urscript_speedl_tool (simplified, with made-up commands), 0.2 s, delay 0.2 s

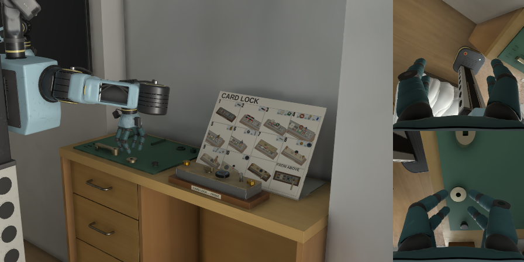R -241 552 1718, 0 100 0, 66 0 75, 35, tips 19 -26 131, 19 25 131, -19 25 131, -19 -25 131. L -702 357 1999, 0 100 0, 98 0 -21, 112, tips 19 66 131, 19 -66 131, -19 -66 131, -19 66 131. Base. Camera 613, 0 27 96, 100 0 0

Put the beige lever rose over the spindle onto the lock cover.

right: speedl(in_tool([-0.001, 0.000, 0.049, 0.00, 0.00, 0.00]), a=5)
right: rq_move(176)
right: set_thumb([0.000, 0.000, 0.000])
right: set_index([0.000, 0.000, 0.000])
right: set_middle([0.000, 0.000, 0.000])
right: set_ring([0.000, 0.000, 0.000])
left: speedl(in_tool([0.000, 0.000, 0.000, 0.00, 0.00, 0.00]), a=5)
left: rq_move(0)
left: set_thumb([0.000, 0.000, 0.000])
left: set_index([0.000, 0.000, 0.000])
left: set_middle([0.000, 0.000, 0.000])
left: set_ring([0.000, 0.000, 0.000])
set_base([0.000, 0.000, 0.00])
